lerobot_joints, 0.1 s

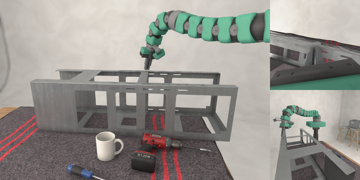R joints 49 32 0 -5 0 28 -163, 595 -647 1020, 22 -25 -94, -90 -42 -10, 6. Torso joints 477. Camera 520 536 1257, 12 -95 -30, -99 -12 0
{"j1.pos": 48.6, "j2.pos": 32.4, "j3.pos": 0.1, "j4.pos": -5.2, "j5.pos": -0.1, "j6.pos": 28.1, "j7.pos": -163.0, "grip.pos": 6, "t1.pos": 477.0}

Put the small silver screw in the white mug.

{"j1.pos": 49.3, "j2.pos": 33.1, "j3.pos": -0.4, "j4.pos": -7.1, "j5.pos": -0.4, "j6.pos": 29.9, "j7.pos": -162.7, "grip.pos": 4, "t1.pos": 478.4}
